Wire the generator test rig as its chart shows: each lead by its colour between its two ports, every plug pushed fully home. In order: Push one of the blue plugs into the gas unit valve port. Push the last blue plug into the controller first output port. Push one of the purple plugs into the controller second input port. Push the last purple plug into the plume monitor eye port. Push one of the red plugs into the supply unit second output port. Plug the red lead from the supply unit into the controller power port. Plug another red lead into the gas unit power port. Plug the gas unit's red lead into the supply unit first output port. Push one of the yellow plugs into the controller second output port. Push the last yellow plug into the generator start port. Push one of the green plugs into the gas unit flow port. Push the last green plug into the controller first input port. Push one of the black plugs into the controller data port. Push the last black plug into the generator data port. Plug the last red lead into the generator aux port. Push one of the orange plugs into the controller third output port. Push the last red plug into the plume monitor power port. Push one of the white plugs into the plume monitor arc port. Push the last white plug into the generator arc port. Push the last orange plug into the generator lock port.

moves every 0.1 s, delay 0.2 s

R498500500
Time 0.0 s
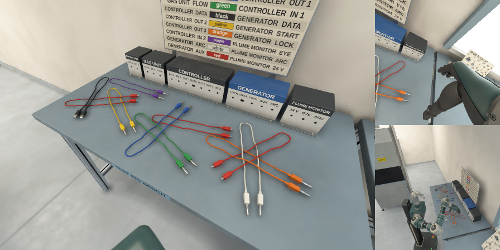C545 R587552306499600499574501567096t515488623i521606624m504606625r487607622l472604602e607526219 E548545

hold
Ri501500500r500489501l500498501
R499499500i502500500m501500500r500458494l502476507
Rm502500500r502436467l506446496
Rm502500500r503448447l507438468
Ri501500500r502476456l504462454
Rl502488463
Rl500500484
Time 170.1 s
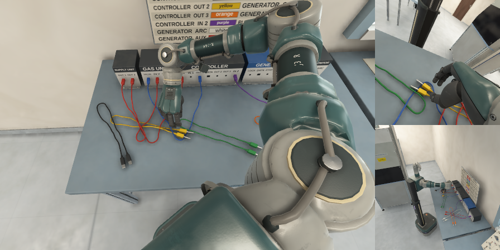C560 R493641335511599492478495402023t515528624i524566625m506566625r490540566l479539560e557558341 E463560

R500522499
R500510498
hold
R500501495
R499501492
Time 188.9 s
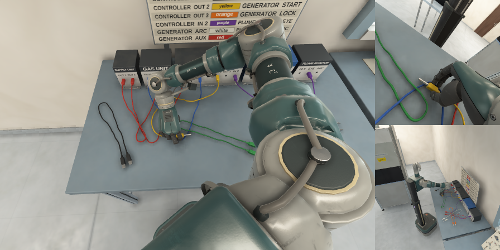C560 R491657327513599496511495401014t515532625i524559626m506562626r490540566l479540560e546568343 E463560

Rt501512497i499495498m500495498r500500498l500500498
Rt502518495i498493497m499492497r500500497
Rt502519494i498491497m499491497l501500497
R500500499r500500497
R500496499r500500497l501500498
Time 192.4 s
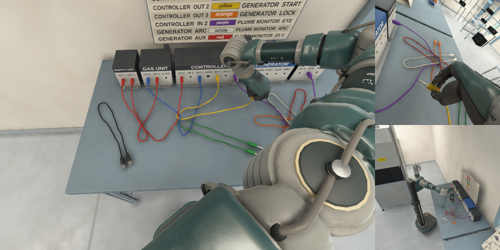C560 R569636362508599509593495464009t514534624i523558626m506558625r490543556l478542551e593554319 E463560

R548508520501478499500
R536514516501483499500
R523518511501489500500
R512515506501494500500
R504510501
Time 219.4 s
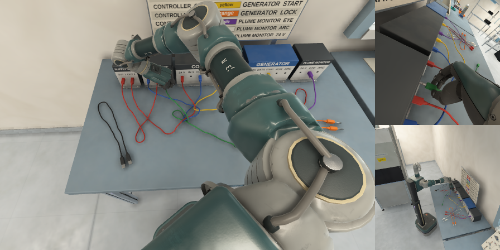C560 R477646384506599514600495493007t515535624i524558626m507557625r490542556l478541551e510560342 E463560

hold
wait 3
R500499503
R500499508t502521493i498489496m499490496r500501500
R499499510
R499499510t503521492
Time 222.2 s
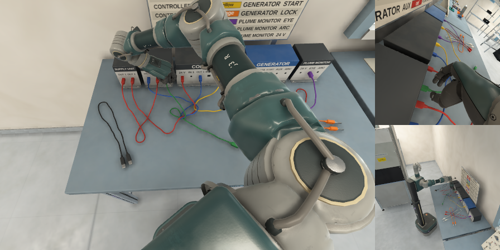C560 R478639385506599515599495490022t515529624i524566625m506566625r490540564l478540556e513556343 E463560

R534498464499530500500l500500502
R537500462499533500500i500499500l501500501
R539500461499534500500l501500501
R539501461499534500500e548499497
R539501461499534501500
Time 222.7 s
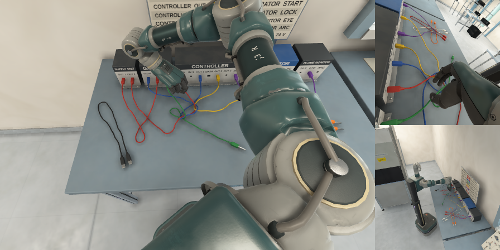C560 R493635367511599510585496447024t515528624i524566625m506566625r490540566l478539559e531554345 E463560

R538500461499534501500
R539501461499534501500
R539501461499534501500
R539500461499534500500
R539500461499534500500
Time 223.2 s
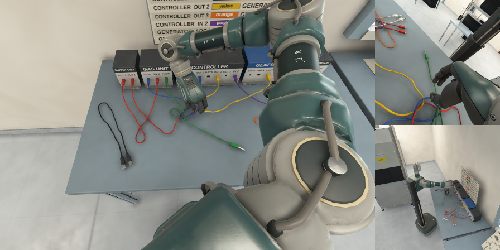C560 R513636347514599502538496408023t515528624i524565625m506566625r490540566l479539559e560555340 E463560

R538502462499534501500
R536507464499532501500
R532513468499528501500
R524521476500521500500
R515526484500514500500
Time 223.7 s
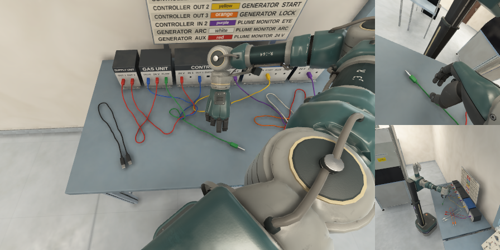C560 R533637327511599493478495403023t515528624i524565625m506566625r490540566l479539559e592555320 E463560

R507523491500507500500
R503515497
R500507499
hold
hold
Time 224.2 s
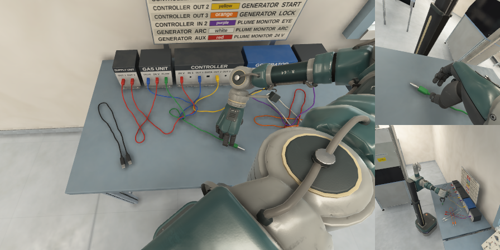C560 R541648320509599490456495410023t515528624i524565625m506566625r490540566l479539559e598555313 E463560

hold
R501500498
R503501498500501500500
R505504497500502501500
R506509497500502501500
R504514497
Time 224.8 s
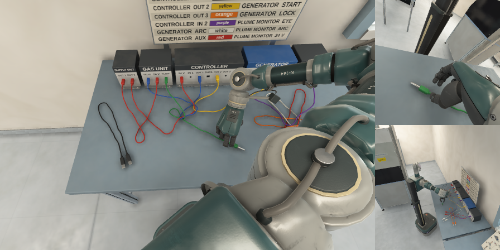C560 R542649319509599490455495411023t515528624i524565625m506566625r490540566l479539559e599555313 E463560

R501516499
R500514499
R499509499
R499505499
hold
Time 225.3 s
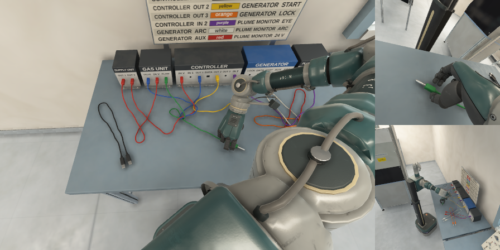C560 R543656319508599489454494411023t515528624i524565625m506566625r490540566l479539559e597555315 E463560

hold
Rt500502500i500498500m500497500
Rt500505500i500496500m500495500
hold
Rt500504500i500496500m500495500
Rt500504500i500496500m500495500
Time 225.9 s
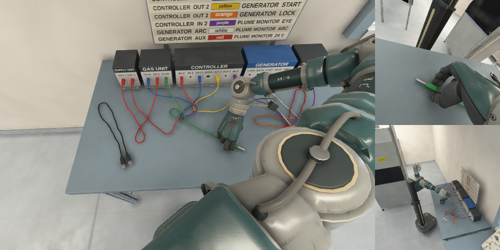C560 R543657319508599490454495411020t515529624i524564625m506564625r490540566l479539559e596556315 E463560

R500500499t500504500i500496500m500495500
Rt500504500i500498500m500495500
Rt500499500i500501500m500497500
Rt500507498i499497499m500498499r500500499
Rt501514495i499494498m500495497r500500497l500500497
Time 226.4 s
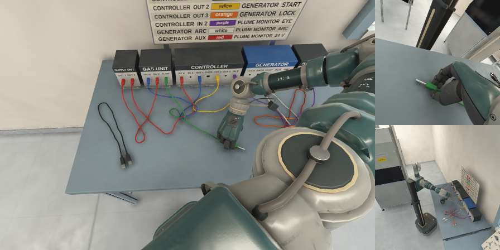C560 R543657319508599490454495411010t515533625i524559626m506557626r490540566l479539559e596556316 E463560

R500499499t502519493i499491497m500493496
R500491498r500500497l501500497
R499480499r500500497l501501498
R498462500500498500500l501501498
R496448503500495500500m499492496r500500497l500500498
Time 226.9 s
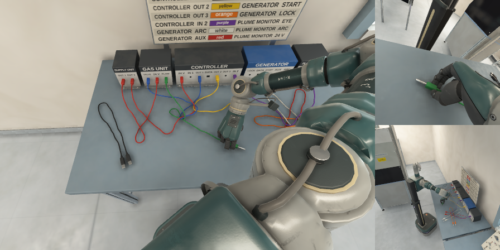C560 R543656319508599490454494411007t515536624i524559625m507557625r490540563l479539557e597555314 E463560

R492449509500488499500r500500497l500500498
R487459515500481499500
R482476522500473499500r500501497l500501498
R478490527500468499500
R476497529499466499500
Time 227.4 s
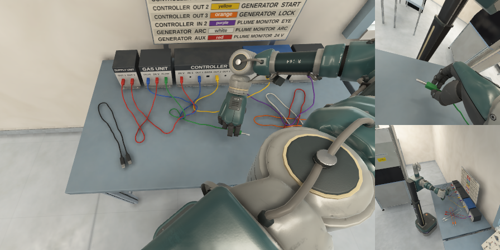C560 R540633323510599492469495405007t515536624i524559625m507557625r490540559l479540553e599553312 E463560

R477499528500465500500r500501499l500501499e458501538
R478499527500465500500e458500532
R478498528501465499500e459502527
R478499527501465499500r499501499e460503523
R478500527501465500500e463498519
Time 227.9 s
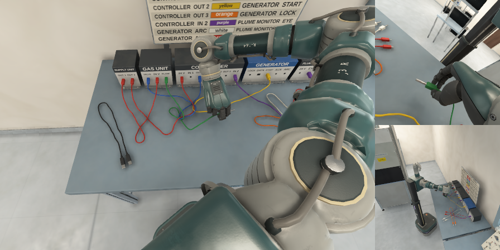C560 R529631338513599498531494405007t515536624i524559625m507557625r490542557l478542551e579555331 E463560

R478500527501465500500
R478499527501465500500e466492514
R479499527500465499500e470489511
R479499528501466500500
R480504526501468500500
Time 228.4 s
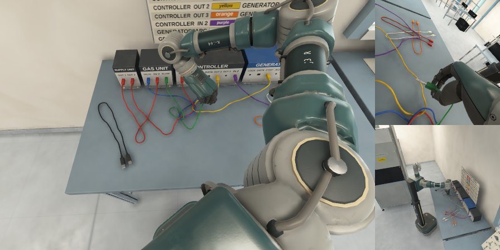C560 R517631354511599507583495444007t515536624i524559625m507557625r490542556l478542551e559553341 E463560

R482510523501470500500
R486519518501476500500
R491525512501484500500
R496523505500492500500
R499515500
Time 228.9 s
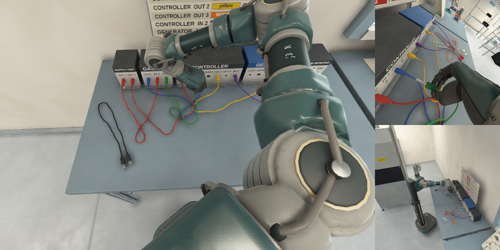C560 R507635368506599512600495497007t515536624i524559625m507557625r490542556l478542551e549553344 E463560

R500507498501499501500
hold
hold
hold
R499499503500502500500
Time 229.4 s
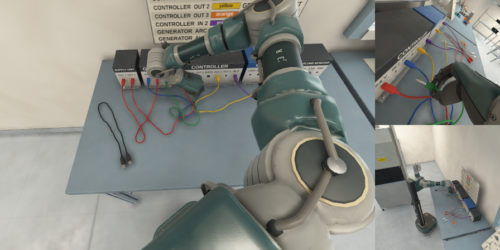C560 R506642370504599513600495505007t515536624i524559625m507557625r490542556l478542551e546556344 E463560

R498499509500503500500
R498500517500504500500
R498501522500504500500
R498503522500503500500
R498506517500502500500
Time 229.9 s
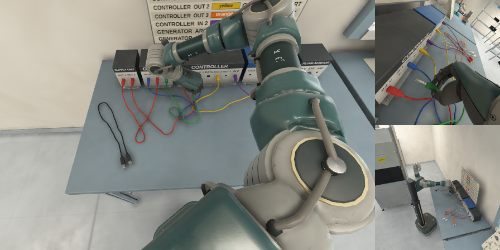C560 R505642374505599512600495501007t515536624i524559625m507557625r490542556l478542551e544556344 E463560

R499509509
R500510503
R501507501
R500503501
R499500502
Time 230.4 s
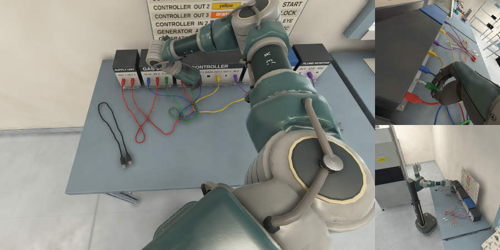C560 R505647382505599511600495498007t515536624i524559625m507557625r490542556l478542551e540559345 E463560

R499499504
R499499504
R500499502
R500499500
hold
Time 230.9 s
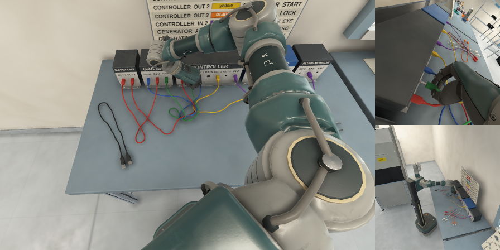C560 R505647385505599512600495498007t516536624i524559625m507557625r490542556l478542551e538560345 E463560

hold
R499499503t501517494i498491497
R499499507t502519494i498490497m499491496
R499499509t502519493
R499499511
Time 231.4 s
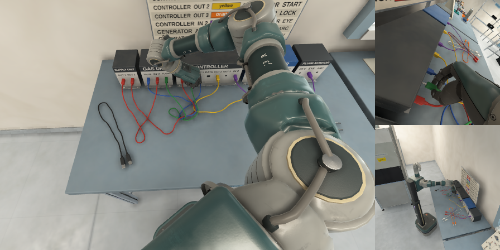C560 R505647386505599512600495498007t515536624i524559625m507557625r490542556l478542551e538560345 E463560

R499499513
R499500513
R499499516
R499499517
R499500515
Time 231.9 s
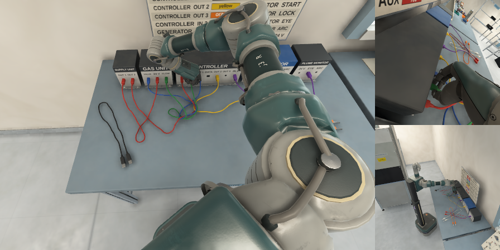C560 R504648391506599510600495498007t513536624i524559626m505557625r490542556l478542551e535561347 E463560

R499499507
R499499502
R499499497
R499500496
hold
